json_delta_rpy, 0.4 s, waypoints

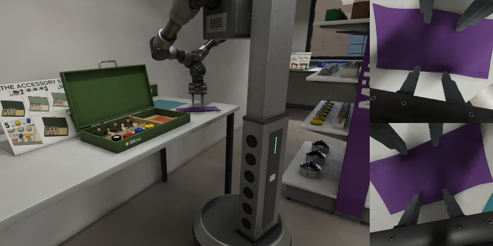R 451 -69 55, -11 10 -99, 65 76 1, 44. L 375 -4 54, 12 -9 -99, -64 -76 -1, 44. Base. Camera -723 967 391, 75 -59 -30, -62 -78 -2

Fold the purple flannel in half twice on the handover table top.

{"right": {"position": {"x": 5.8, "y": 4.2, "z": -4.5}, "rotation": {"roll": -0.1, "pitch": 0.3, "yaw": 6.4}}, "left": {"position": {"x": 6.0, "y": -10.1, "z": -4.2}, "rotation": {"roll": -0.4, "pitch": 0.4, "yaw": 6.2}}}
